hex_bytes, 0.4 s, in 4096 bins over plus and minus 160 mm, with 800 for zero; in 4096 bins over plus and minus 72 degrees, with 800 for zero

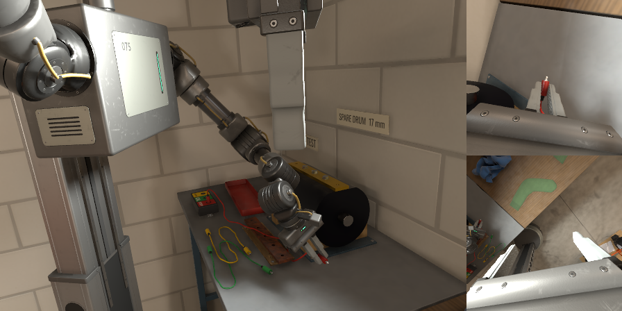R 46 44 267, 0 100 0, -21 0 -98, 110. L 190 505 749, 52 86 -3, -78 46 -43, 14. Base. Camera 577, -2 26 96, 100 9 0

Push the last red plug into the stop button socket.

8008008008008008000007FF7A68148147FB7ECFF9800800800
